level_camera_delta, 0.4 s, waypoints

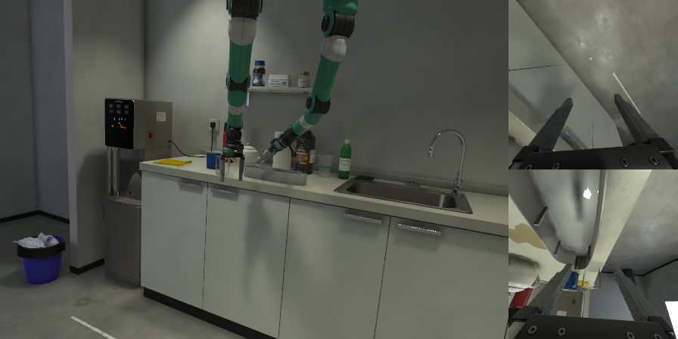R 56 242 1711, -63 71 32, -45 0 -89, 80. L -83 302 1503, 0 100 0, -86 0 -51, 80. Base. Camera 1242, 1 17 99, 100 -6 0

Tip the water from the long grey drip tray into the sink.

R500518500500500500500 L500518501499500500500 B500500500
